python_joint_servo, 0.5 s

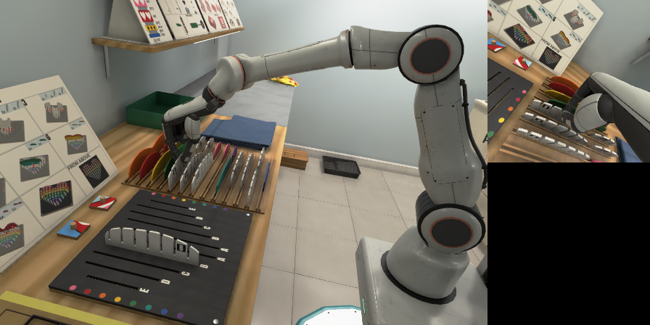R joints 11 19 92 1 38 -26, 737 -85 891, 0 0 -100, 100 -2 0, 0, tips 21 57 176, 23 77 178, 9 61 95, -14 58 84, -30 57 76. Torso joints 354. Base. Camera 407 641 1302, 17 -87 -46, -96 -25 12
arm.servo_j([0.188, 0.340, 1.600, 0.012, 0.662, -0.461])
arm.gripper.move(0.000)
arm.move_thumb(0.021, 0.057, 0.176)
arm.move_index(0.023, 0.077, 0.178)
arm.move_middle(0.009, 0.061, 0.095)
arm.move_ring(-0.014, 0.058, 0.084)
arm.move_little(-0.030, 0.057, 0.076)
torso.move(0.354)
base.move(0.000, 0.000, 0.000)

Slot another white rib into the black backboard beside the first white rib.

arm.servo_j([0.192, 0.292, 1.474, -0.016, 0.877, -0.592])
arm.move_thumb(0.022, 0.071, 0.172)
arm.move_index(0.025, 0.063, 0.173)
arm.move_middle(0.009, 0.062, 0.090)
arm.move_ring(-0.015, 0.060, 0.080)
arm.move_little(-0.030, 0.058, 0.073)
